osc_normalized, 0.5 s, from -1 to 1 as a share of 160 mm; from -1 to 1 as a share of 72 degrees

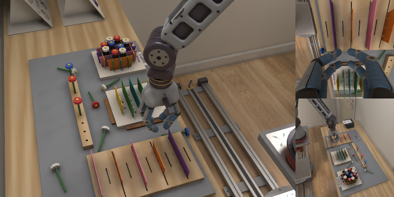R 640 -225 104, 0 0 -100, 100 -1 0, 14, tips 18 -15 146, 18 15 147, -18 15 147, -18 -15 147. Base. Camera 862 333 777, -23 -68 -70, -95 32 0

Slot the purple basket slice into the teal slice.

[-0.177, 0.396, -0.105, -0.007, 0.003, 0.007, 0.78, 0.000, 0.000, 0.000, 0.000, 0.000, 0.000, 0.000, 0.000, 0.000, 0.000, 0.000, 0.000, 0.000, 0.000, 0.000]
